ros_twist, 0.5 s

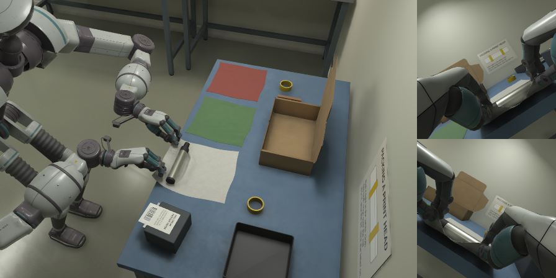R 680 -90 890, 65 13 -75, 75 10 66, 0, tips 31 58 149, 30 75 156, 5 68 155. L 681 66 893, 64 -13 -76, -75 9 -65, 0, tips 25 -57 150, 31 -74 156, 6 -68 154. Base. Camera 1096 -807 1939, -20 65 -74, 96 29 0

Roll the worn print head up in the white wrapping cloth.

right_twist: {linear: {x: 0.040, y: -0.001, z: 0.029}, angular: {x: 0.03, y: 0.36, z: 0.05}}
right_gripper: {position: 0.000}
right_thumb: {thumb_x: 0.000, thumb_y: 0.000, thumb_z: 0.000}
right_index: {index_x: 0.000, index_y: 0.000, index_z: 0.000}
right_middle: {middle_x: 0.000, middle_y: 0.000, middle_z: 0.000}
left_twist: {linear: {x: 0.039, y: -0.001, z: 0.030}, angular: {x: -0.04, y: 0.34, z: -0.07}}
left_gripper: {position: 0.000}
left_thumb: {thumb_x: 0.000, thumb_y: 0.000, thumb_z: 0.000}
left_index: {index_x: 0.000, index_y: 0.000, index_z: 0.000}
left_middle: {middle_x: 0.000, middle_y: 0.000, middle_z: 0.000}
cmd_vel: {linear: {x: 0.000, y: 0.000}, angular: {z: 0.000}}
